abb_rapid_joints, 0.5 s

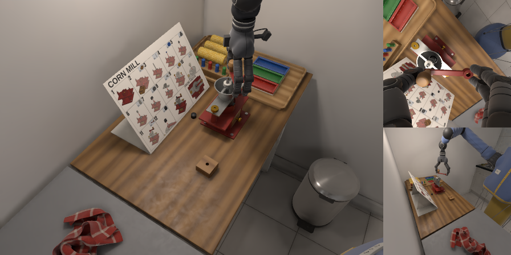R joints 131 39 -124 112 -73 27 7, 704 -239 262, -1 0 -100, -88 48 1, 107, tips 0 -66 177, 15 62 178, -15 64 178. Torso joints 613. Base. Camera 221 301 873, 51 -39 -77, -60 -80 0
MoveAbsJ [131.5,38.8,-123.6,112.0,-73.4,27.2,6.6], vmax, fine, tool0;
g_MoveTo 106.9;
Set_thumb [0.0,-66.5,176.5];
Set_index [15.2,62.1,177.7];
Set_middle [-15.2,63.8,178.4];
Set_torso [613.4];
Set_base [0.0,0.0,0.0];

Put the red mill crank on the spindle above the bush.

MoveAbsJ [131.9,37.4,-128.7,100.7,-73.8,29.5,24.4], vmax, fine, tool0;
g_MoveTo 92.2;
Set_thumb [0.0,-58.9,177.5];
Set_index [15.2,53.6,177.8];
Set_middle [-15.2,55.2,179.0];
Set_base [0.0,0.1,0.0];
